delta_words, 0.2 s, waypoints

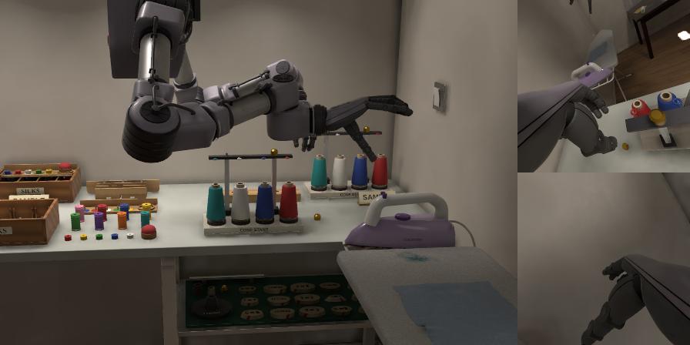R 274 285 1359, 82 57 -10, 57 -81 11, 96, tips 15 -12 123, 26 105 124, 5 106 125, -16 106 122, -40 102 103. L 135 457 2003, 0 100 -1, -46 0 89, 44, tips 15 -17 124, 23 -76 125, 5 -76 125, -11 -40 66, -27 -38 59. Base. Camera 704, 0 26 96, 100 -1 0

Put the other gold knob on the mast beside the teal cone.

R right 0 tipaway 0t500500500i500500500r500500500 L right 33 down 39 away 3 cw 3 tipright 1 open 1t500500501i500500500m500500500r500500499l500500500 B500500500
